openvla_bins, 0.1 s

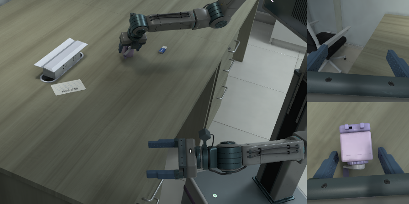R -113 -245 1886, -25 38 89, 94 -13 32, 74. L -4 156 1121, -100 4 6, 3 -56 83, 110. Camera 1013, 10 -79 -61

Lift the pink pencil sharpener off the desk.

128 128 128 128 128 128 171 128 128 128 128 128 128 255
